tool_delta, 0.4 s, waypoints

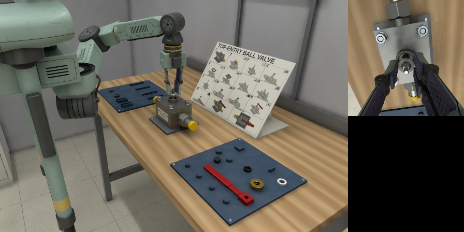R -5 394 994, 0 100 0, 93 0 36, 25. Base. Camera 534, 0 46 89, 100 0 0

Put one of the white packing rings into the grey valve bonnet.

R500499516500500500498 B500500500
